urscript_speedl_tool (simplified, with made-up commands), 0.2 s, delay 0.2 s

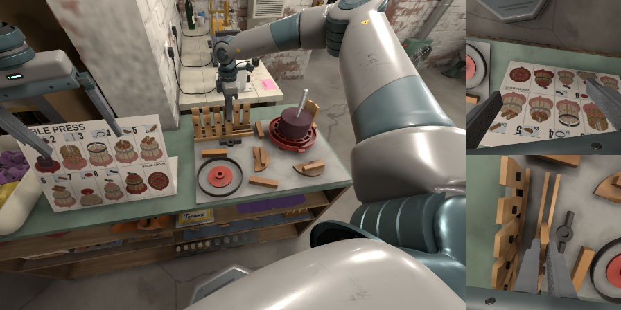R -18 472 620, 0 100 0, 19 0 -98, 11. L -333 275 276, 0 100 0, -90 0 -44, 128. Base. Camera 609, 0 76 64, 100 0 0

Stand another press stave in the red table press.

right: speedl(in_tool([0.009, 0.000, -0.147, 0.00, 0.00, -0.09]), a=5)
right: rq_move(255)
left: speedl(in_tool([0.000, 0.000, 0.000, 0.00, 0.00, 0.00]), a=5)
left: rq_move(0)
set_base([0.000, 0.000, 0.00])
